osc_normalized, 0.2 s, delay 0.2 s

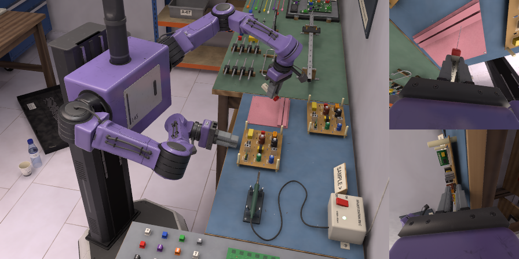R 392 150 826, 95 27 -16, -15 -4 -99, 13. L 429 406 898, -21 9 -97, -35 -94 -1, 17. Base. Camera 835 -920 1748, -39 70 -60, 87 49 -1

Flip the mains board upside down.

[0.000, 0.000, 0.000, 0.000, 0.000, 0.000, 0.72, 0.000, 0.000, 0.000, 0.000, 0.000, 0.000, 1.00, 0.000, 0.000, 0.000]
